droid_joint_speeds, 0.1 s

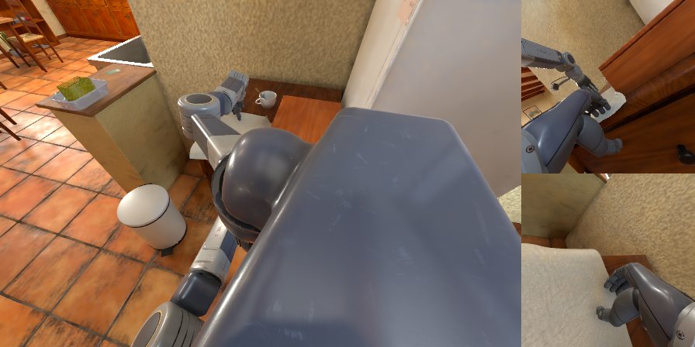R joints 49 84 98 34 -76 -45 -44, 373 -822 16, -12 -12 -99, 64 -77 2, 38, tips 16 20 124, 21 72 125, 4 72 125, -12 73 122, -28 75 109. L joints -71 62 -49 21 -29 -7 74, 203 -540 -10, 10 -59 -80, -14 78 -60, 61, tips 15 -9 124, 21 -85 125, 4 -84 125, -13 -85 121, -28 -87 109. Torso joints 607. Camera 53 -77 535, 17 -62 -76, -96 -27 0

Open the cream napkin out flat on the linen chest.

[0.07, -0.01, -0.03, -0.12, -0.03, 0.00, 0.07, 0.63, 0.000, 0.000, 0.000, 0.000, 0.000, 0.000, 0.000, 0.000, 0.000, 0.000, 0.000, 0.000, 0.000, 0.000, 0.000, -0.01, 0.00, 0.01, -0.01, -0.01, 0.01, 0.01, 0.39, 0.000, 0.000, 0.000, 0.000, 0.000, 0.000, 0.000, 0.005, 0.011, 0.000, 0.000, 0.000, 0.000, 0.000, 0.000, 0.000]
